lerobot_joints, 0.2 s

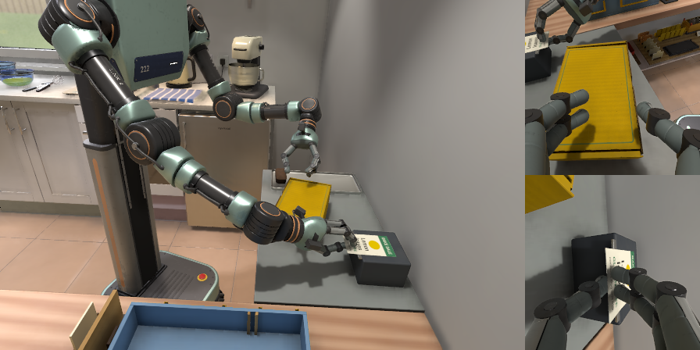R joints 39 6 33 80 -39 -83, 761 -179 80, 74 54 -39, 39 12 91, 0, tips 0 -10 146, 12 7 146, -12 8 147. L joints 26 -1 75 51 -92 3, 574 47 134, 8 -79 -61, -99 0 -13, 50, tips 0 34 146, 12 -33 147, -12 -33 146. Torso joints 796. Base. Camera 759 -810 562, -30 84 -46, 93 35 4
{"right_j1.pos": 38.9, "right_j2.pos": 6.5, "right_j3.pos": 33.4, "right_j4.pos": 80.4, "right_j5.pos": -39.3, "right_j6.pos": -82.8, "right_grip.pos": 0, "right_thumb_x.pos": 0.0, "right_thumb_y.pos": -10.0, "right_thumb_z.pos": 145.6, "right_index_x.pos": 11.5, "right_index_y.pos": 6.5, "right_index_z.pos": 145.6, "right_middle_x.pos": -11.5, "right_middle_y.pos": 8.1, "right_middle_z.pos": 147.4, "left_j1.pos": 25.6, "left_j2.pos": -0.7, "left_j3.pos": 75.1, "left_j4.pos": 51.4, "left_j5.pos": -91.6, "left_j6.pos": 2.6, "left_grip.pos": 40, "left_thumb_x.pos": 0.0, "left_thumb_y.pos": 34.4, "left_thumb_z.pos": 145.6, "left_index_x.pos": 11.5, "left_index_y.pos": -32.8, "left_index_z.pos": 146.8, "left_middle_x.pos": -11.5, "left_middle_y.pos": -32.9, "left_middle_z.pos": 146.1, "t1.pos": 796.3, "forward.pos": 0.0, "left.pos": 0.0, "turn_left.pos": 0.0}

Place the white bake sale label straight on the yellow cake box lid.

{"right_j1.pos": 38.9, "right_j2.pos": 6.5, "right_j3.pos": 33.2, "right_j4.pos": 80.4, "right_j5.pos": -39.4, "right_j6.pos": -82.8, "right_grip.pos": 0, "right_thumb_x.pos": 0.0, "right_thumb_y.pos": -8.1, "right_thumb_z.pos": 144.8, "right_index_x.pos": 11.5, "right_index_y.pos": 6.6, "right_index_z.pos": 145.5, "right_middle_x.pos": -11.5, "right_middle_y.pos": 3.8, "right_middle_z.pos": 145.8, "left_j1.pos": 25.6, "left_j2.pos": -0.8, "left_j3.pos": 75.1, "left_j4.pos": 51.3, "left_j5.pos": -91.6, "left_j6.pos": 2.6, "left_grip.pos": 40, "left_thumb_x.pos": 0.0, "left_thumb_y.pos": 34.2, "left_thumb_z.pos": 145.5, "left_index_x.pos": 11.5, "left_index_y.pos": -33.3, "left_index_z.pos": 146.9, "left_middle_x.pos": -11.5, "left_middle_y.pos": -32.3, "left_middle_z.pos": 145.9, "t1.pos": 796.2, "forward.pos": 0.0, "left.pos": 0.0, "turn_left.pos": 0.0}
